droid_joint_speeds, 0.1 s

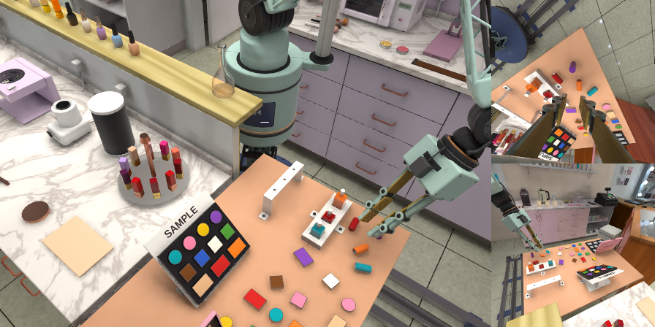R joints -42 44 104 -39 52 -40, 668 349 104, 19 -49 -85, 93 38 -1, 35. Torso joints 149. Base. Camera 1231 106 854, -68 -9 -72, -15 99 1

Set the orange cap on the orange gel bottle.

[-0.24, 0.27, 0.06, -0.67, 0.12, 0.49, 0.80, 0.000, 0.000, 0.000, 0.00]
